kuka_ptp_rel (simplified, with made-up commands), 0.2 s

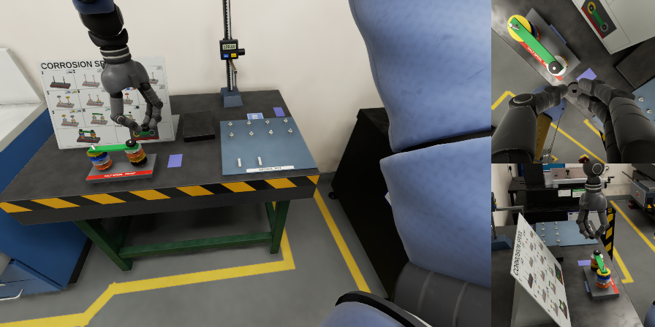R joints 129 12 -122 98 -63 35 -125, 748 36 171, -1 0 -100, 49 -87 0, 16, tips 0 -20 176, 15 18 178, -15 18 178. Torso joints 511. Base. Camera 132 -34 531, 67 -27 -69, -38 -93 0

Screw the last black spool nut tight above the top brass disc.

PTP_REL {A1 -0.32, A2 -4.54, A3 -0.19, A4 -3.76, A5 1.38, A6 1.51, A7 -7.73}
GRIP(1.2)
